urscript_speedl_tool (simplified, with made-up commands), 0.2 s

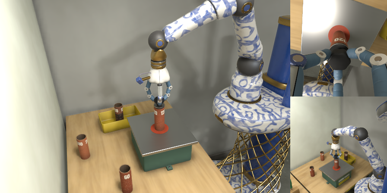R 37 525 875, 0 100 0, -4 0 100, 34, tips 0 -23 146, 22 12 146, -23 12 146. Base. Camera 1551, -2 50 86, 100 4 0

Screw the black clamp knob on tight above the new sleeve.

speedl(in_tool([-0.001, -0.002, 0.001, 0.00, 0.01, 2.05]), a=5)
rq_move(221)
set_thumb([0.000, 0.000, 0.000])
set_index([0.000, 0.000, 0.000])
set_middle([0.000, 0.000, 0.000])
set_base([0.000, 0.000, 0.00])
